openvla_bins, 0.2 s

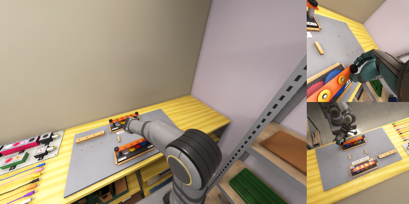R -25 211 639, 4 82 57, 73 -42 55, 30, tips 13 18 104, 20 61 106, 6 60 105. Base. Camera 625, 0 -83 -55

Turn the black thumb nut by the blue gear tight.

128 128 128 127 61 85 96 128 128 128 128 128 128 128 128 128 128 128 128
